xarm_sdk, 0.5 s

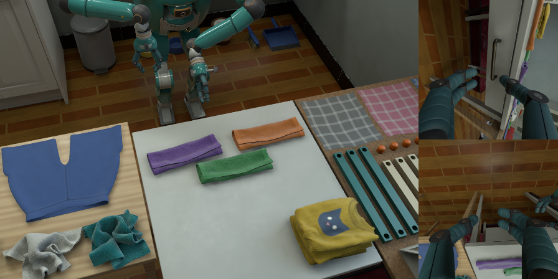R 514 -219 878, 16 0 -99, -1 100 0, 34, tips 0 -26 145, 12 25 146, -12 25 146. L 614 -2 749, 86 0 -50, 50 0 86, 39, tips 0 29 145, 12 -28 147, -12 -28 147. Base. Camera 1754 -337 1993, -58 18 -79, 27 96 2
right.set_servo_cartesian([514.4, -218.8, 877.6, 179.8, 9.4, -179.7])
right.set_gripper_position(231)
right.move_thumb(0.0, -26.5, 145.1)
right.move_index(11.5, 24.7, 146.1)
right.move_middle(-11.5, 25.0, 146.1)
left.set_servo_cartesian([614.2, -2.2, 749.4, 120.3, 0.2, 90.0])
left.set_gripper_position(265)
left.move_thumb(0.0, 28.8, 145.2)
left.move_index(11.5, -27.6, 147.0)
left.move_middle(-11.5, -27.8, 146.9)
base.move(0.0, 0.0, 0.0)

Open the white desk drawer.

right.set_servo_cartesian([514.3, -219.0, 877.4, 179.9, 9.4, -179.6])
right.set_gripper_position(230)
right.move_index(11.5, 25.0, 146.1)
right.move_middle(-11.5, 24.3, 146.1)
left.set_servo_cartesian([629.4, -1.0, 742.4, 118.4, 0.1, 90.0])
left.set_gripper_position(214)
left.move_thumb(0.0, 24.1, 144.1)
left.move_index(11.5, -23.3, 145.3)
left.move_middle(-11.5, -23.4, 145.2)
